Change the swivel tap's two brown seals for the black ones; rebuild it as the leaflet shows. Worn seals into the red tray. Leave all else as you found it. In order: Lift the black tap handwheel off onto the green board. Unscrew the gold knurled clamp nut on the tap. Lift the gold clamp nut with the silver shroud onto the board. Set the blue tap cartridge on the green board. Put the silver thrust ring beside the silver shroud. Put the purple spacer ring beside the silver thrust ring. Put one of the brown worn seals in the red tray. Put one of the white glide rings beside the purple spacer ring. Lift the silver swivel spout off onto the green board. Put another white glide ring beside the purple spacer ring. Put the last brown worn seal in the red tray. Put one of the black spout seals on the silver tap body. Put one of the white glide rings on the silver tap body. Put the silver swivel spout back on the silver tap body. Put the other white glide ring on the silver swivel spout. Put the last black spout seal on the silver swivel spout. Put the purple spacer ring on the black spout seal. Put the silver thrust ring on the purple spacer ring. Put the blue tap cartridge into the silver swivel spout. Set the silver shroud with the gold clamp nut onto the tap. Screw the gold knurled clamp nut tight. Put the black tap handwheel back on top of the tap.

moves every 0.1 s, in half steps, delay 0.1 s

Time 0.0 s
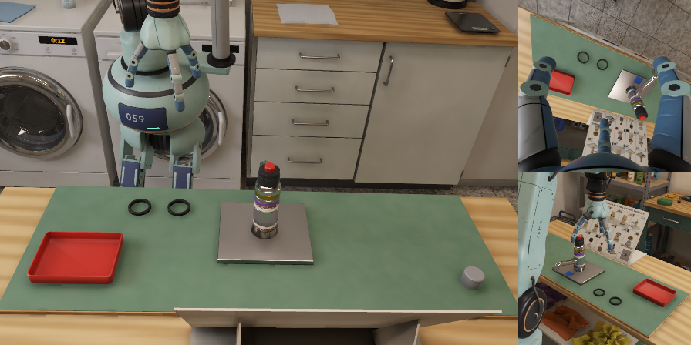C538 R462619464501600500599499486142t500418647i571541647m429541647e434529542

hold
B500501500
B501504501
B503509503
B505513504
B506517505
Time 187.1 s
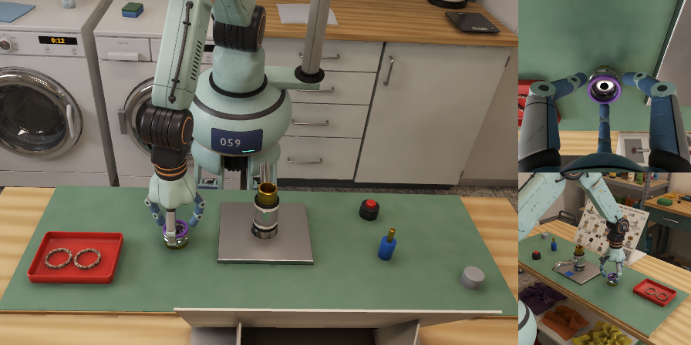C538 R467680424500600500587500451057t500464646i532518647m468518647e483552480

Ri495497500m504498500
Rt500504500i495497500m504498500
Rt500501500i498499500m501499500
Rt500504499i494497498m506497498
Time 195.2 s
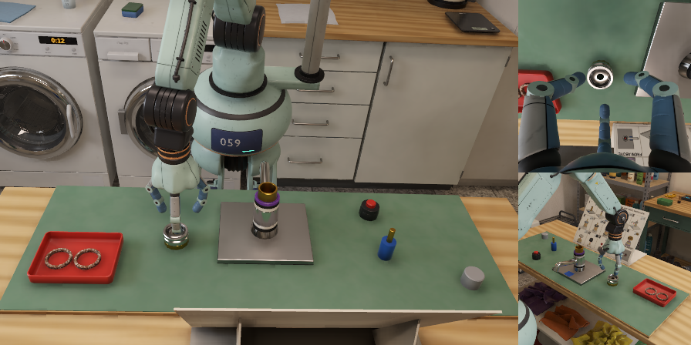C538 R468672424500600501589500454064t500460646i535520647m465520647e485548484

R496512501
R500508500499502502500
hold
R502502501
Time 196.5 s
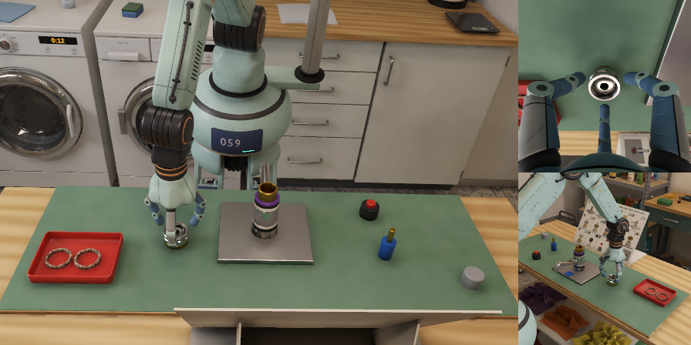C538 R467681424500600501587501451064t500460646i535520647m465520647e483552480

hold
hold
hold
Rt500504500i496497500m504497500
hold
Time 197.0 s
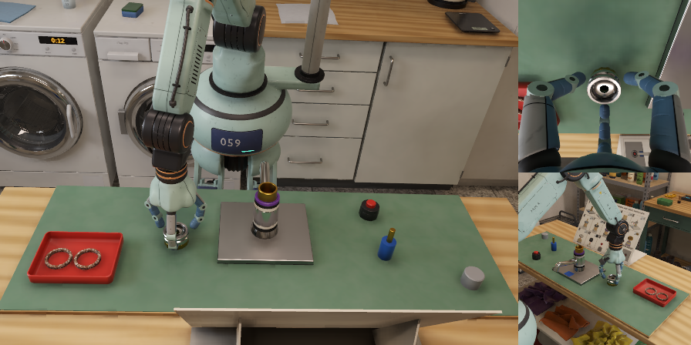C538 R467682424500600500587501451064t500460646i535520647m465520647e483554479

Rt500504500i496498500m504498500
Rt500504500i496498500m504498500
Rt500504500i496498500m504498500
Rt500504500i496498500m504498500
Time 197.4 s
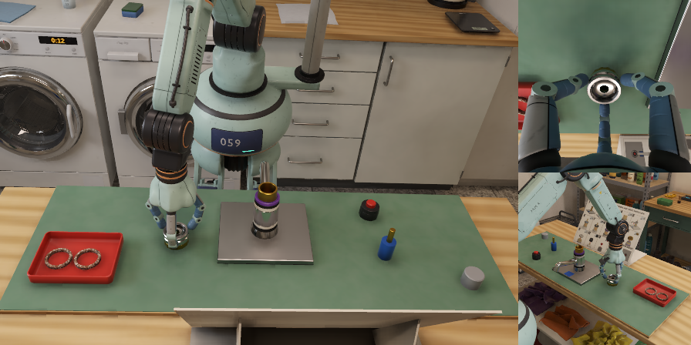C538 R467682424500600500587501451053t500466646i530517647m470517647e483553479

Rt500504500i496498500m501500500
Rt500501500i498499500m502499500
Rt500504499i494497498m506496498
Rt500505498i493496497m508495497
R500496500t500506498i492495497m509494497
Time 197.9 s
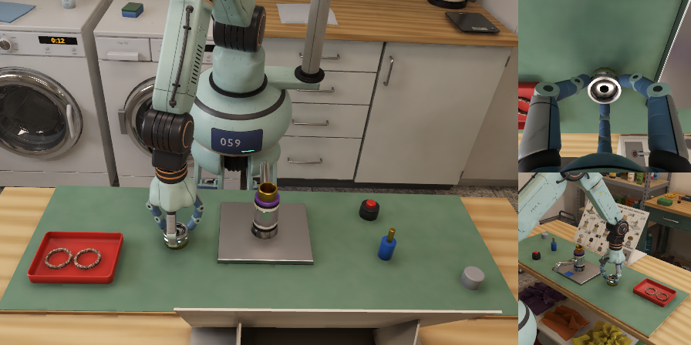C538 R467682424500600500587501451049t500468647i527516647m472517647e483553479

R500488500i493496498m508495498
R502470501498502499500
R506450502500506500500
R520432504500512500500
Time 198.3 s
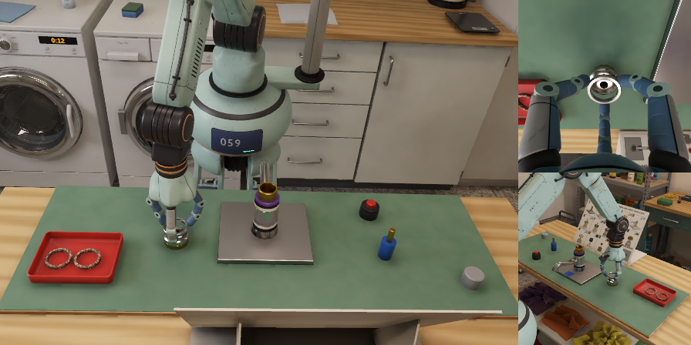C538 R467677424500600500586500449048t500468646i527516646m472516647e483552481

R542422508500518500500
R563424513500520500500
R582434515502520501500
R592448514502520501500
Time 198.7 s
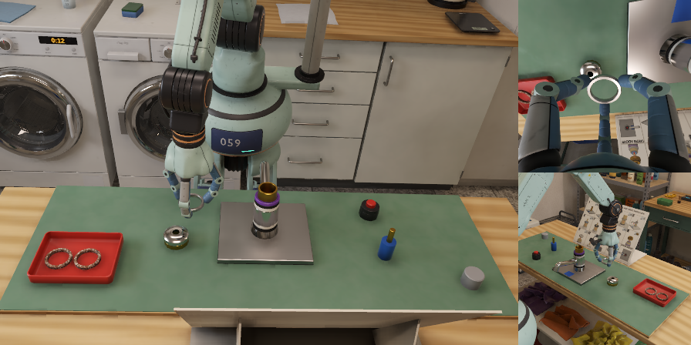C538 R478661426499600499579500438048t500468646i527516646m472516647e489542490

R598456516501520498500
R597462518501520498500
R598468516501520498500
R590478515501518498500
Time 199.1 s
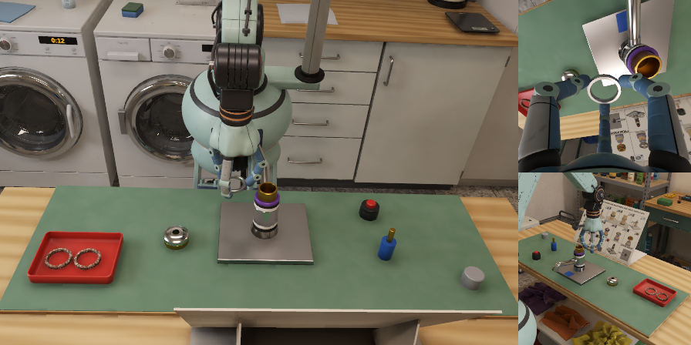C538 R499652429499600500568500427048t500468646i527516646m472516647e497536498

R572492511500514500500
R548506508500510500500
R526514504501508498500
R510514501
